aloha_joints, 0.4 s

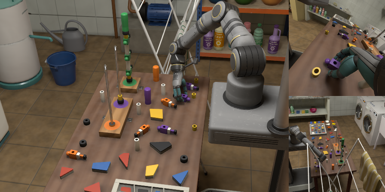R joints 74 70 31 85 -9 68 -109, 303 -214 20, -34 11 -93, 32 95 0, 37, tips 13 14 104, 20 65 105, 6 64 105. Torso joints 588. Base. Camera 158 1237 1069, 18 -79 -58, -98 -19 -4
[1.284, 1.213, 0.547, 1.475, -0.163, 1.188, -1.905, 0.46, 0.013, 0.014, 0.104, 0.020, 0.065, 0.105, 0.006, 0.064, 0.105, 0.588, 0.000, 0.000, 0.000]

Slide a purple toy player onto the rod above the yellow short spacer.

[1.286, 1.210, 0.549, 1.480, -0.159, 1.184, -1.899, 0.13, 0.013, 0.029, 0.105, 0.020, 0.050, 0.105, 0.006, 0.051, 0.105, 0.588, 0.000, 0.000, 0.000]
